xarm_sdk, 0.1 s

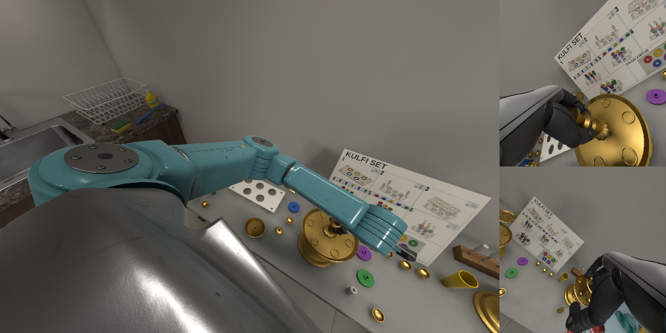R 406 -350 413, 0 0 -100, 98 20 0, 34, tips 15 13 110, 15 81 111, 6 43 75. L 422 41 201, -4 3 -100, -87 -50 2, 18, tips 15 -29 124, 24 -62 125, 6 -63 125. Base. Head 48 47. Camera 81 59 696, 46 50 -73, 74 -67 0
right.set_servo_cartesian([406.3, -350.0, 412.8, 180.0, -0.1, 101.6])
right.set_gripper_position(304)
right.move_thumb(15.4, 12.8, 110.5)
right.move_index(15.3, 80.8, 111.1)
right.move_middle(6.3, 43.4, 74.7)
left.set_servo_cartesian([422.3, 41.4, 200.7, 178.7, 2.9, -60.0])
left.set_gripper_position(161)
left.move_thumb(15.4, -29.5, 123.7)
left.move_index(24.1, -62.4, 125.4)
left.move_middle(5.7, -63.0, 125.4)
base.move(0.0, 0.0, 0.0)
head.move(47.6, 47.0)

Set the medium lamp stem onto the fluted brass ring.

right.set_servo_cartesian([406.1, -350.1, 412.8, 180.0, -0.1, 101.6])
right.set_gripper_position(302)
right.move_thumb(15.3, 12.3, 109.7)
right.move_index(15.3, 81.3, 111.6)
right.move_middle(6.3, 43.7, 74.8)
left.set_servo_cartesian([422.5, 42.6, 196.3, 180.1, 2.9, -59.9])
left.set_gripper_position(27)
left.move_thumb(17.3, -44.0, 119.4)
left.move_index(22.7, -54.5, 123.2)
left.move_middle(5.5, -52.4, 120.5)
base.move(0.0, -0.1, 0.0)
